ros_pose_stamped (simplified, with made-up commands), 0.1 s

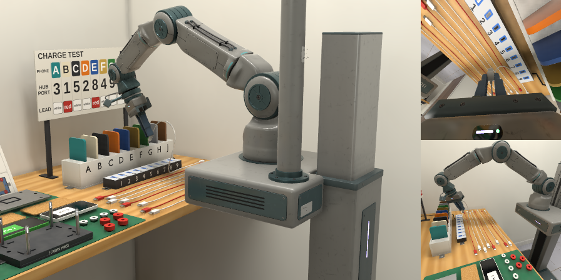R 616 -131 156, -41 -13 -90, 82 -48 -30, 15. Base. Camera -658 1197 503, 59 -78 -20, -79 -61 0
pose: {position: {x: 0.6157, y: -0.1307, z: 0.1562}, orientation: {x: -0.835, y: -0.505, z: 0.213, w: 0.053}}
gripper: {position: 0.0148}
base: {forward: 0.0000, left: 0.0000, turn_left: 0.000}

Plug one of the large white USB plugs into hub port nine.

pose: {position: {x: 0.6212, y: -0.1732, z: 0.1460}, orientation: {x: -0.813, y: -0.534, z: 0.225, w: -0.064}}
gripper: {position: 0.0003}
base: {forward: 0.0001, left: 0.0000, turn_left: 0.000}
